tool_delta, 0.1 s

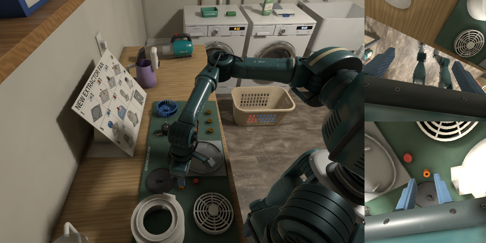R -7 628 380, 1 100 0, -25 0 -97, 34. L 138 449 90, 0 100 0, -25 0 97, 110. Base. Camera 709, -1 70 71, 100 2 0

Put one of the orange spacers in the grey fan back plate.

R492502525499499503500 L500500499500500500500 B500500500
